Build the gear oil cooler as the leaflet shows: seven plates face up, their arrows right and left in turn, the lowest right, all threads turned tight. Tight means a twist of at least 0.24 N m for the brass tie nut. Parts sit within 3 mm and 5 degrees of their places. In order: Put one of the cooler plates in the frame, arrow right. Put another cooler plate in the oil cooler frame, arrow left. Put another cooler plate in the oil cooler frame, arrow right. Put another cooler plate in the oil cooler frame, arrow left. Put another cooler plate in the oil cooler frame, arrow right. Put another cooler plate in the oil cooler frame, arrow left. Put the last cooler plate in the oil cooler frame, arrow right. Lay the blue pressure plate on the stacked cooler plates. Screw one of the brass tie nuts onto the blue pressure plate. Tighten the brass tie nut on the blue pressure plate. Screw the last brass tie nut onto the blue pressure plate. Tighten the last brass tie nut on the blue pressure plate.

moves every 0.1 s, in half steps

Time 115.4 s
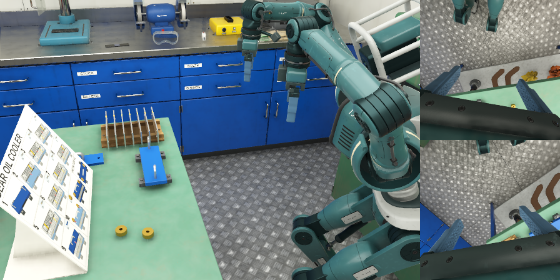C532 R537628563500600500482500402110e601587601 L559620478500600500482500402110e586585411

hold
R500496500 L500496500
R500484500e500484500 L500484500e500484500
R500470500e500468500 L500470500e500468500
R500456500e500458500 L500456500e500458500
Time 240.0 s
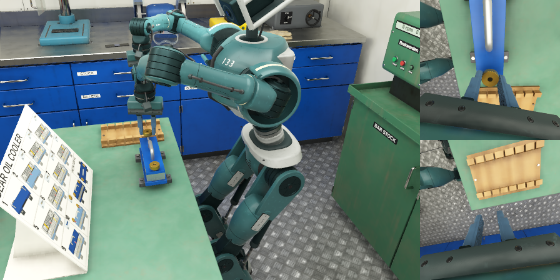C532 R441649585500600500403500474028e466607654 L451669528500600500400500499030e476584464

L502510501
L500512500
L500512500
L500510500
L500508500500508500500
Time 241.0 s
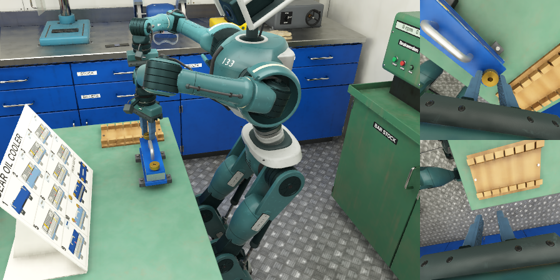C532 R441649585500600500403500474028e466607654 L451672528500600500436500577030e475591462

L499502497500620500500
L499502497500618500500
L499502497500618500500e499514493
L499502497500620500500
L498502499500620500500
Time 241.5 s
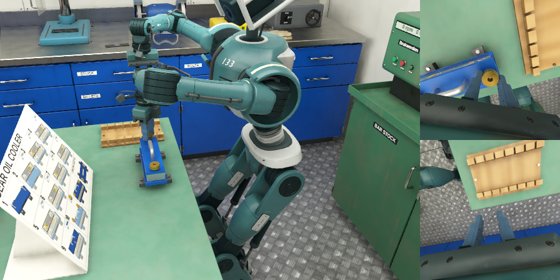C532 R441649585500600500403500474028e466607654 L451672527500600500540500592030e474596460

L498502499500618500500
L498502499500618500500
L498502499500620500500
L498502499500620500500e499508497
L498502499500618500500
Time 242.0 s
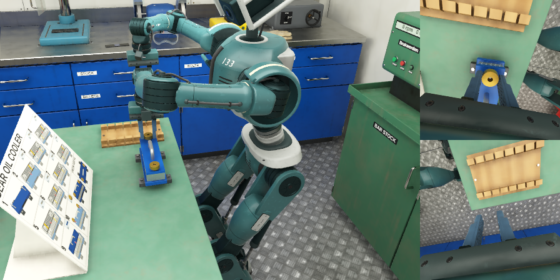C532 R441649585500600500403500474028e466607654 L451672527500600500600500506030e474600458

L497502501500620500500
L499502502500620500500
L499502502500620500500
L499502502500620500500
L499502502500618500500
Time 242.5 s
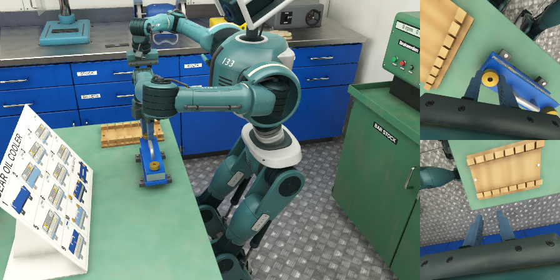C532 R441649585500600500403500474028e466607654 L451672527500600500551500414030e473603457

L499502502500618500500
L499502502500620500500e499502502
L499502502500620500500
L502502501500620500500
L502502501500618500500
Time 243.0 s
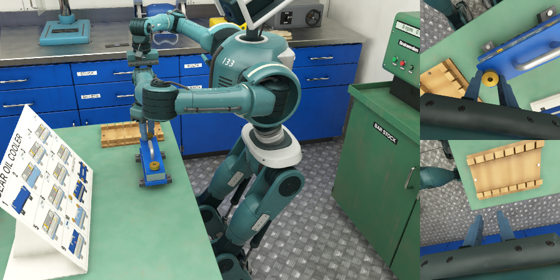C532 R441649585500600500403500474028e466607654 L451672528500600500446500416030e473605457

L502502501500610500500
L500502500500570500500
L500502500500526500500
hold
hold
L500502500500500500511
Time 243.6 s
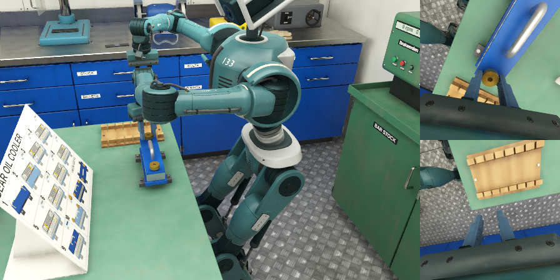C532 R441649585500600500403500474028e466607654 L451673528500600500416500446030e473606457

hold
hold
hold
L500500500500492500500
L500500500500452500500
